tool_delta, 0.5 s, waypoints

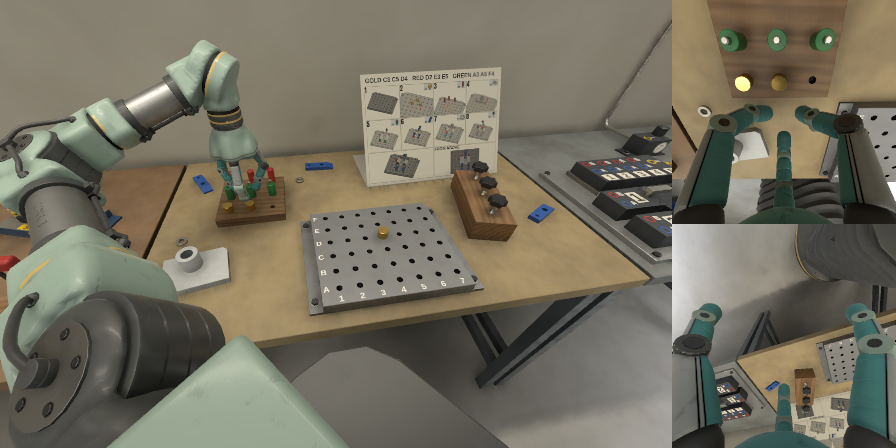R 390 185 99, 0 100 0, -75 0 66, 142, tips 0 -82 147, 71 41 147, -71 41 147. L -206 364 504, 0 100 -1, 78 0 63, 30, tips 0 23 147, 20 -12 147, -20 -12 147. Base. Head 41 43. Camera 469, 0 68 73, 100 0 0

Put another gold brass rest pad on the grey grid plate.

R500499500500500500500 L554460511500501493499t500499500i500501500m501500500 B500500500
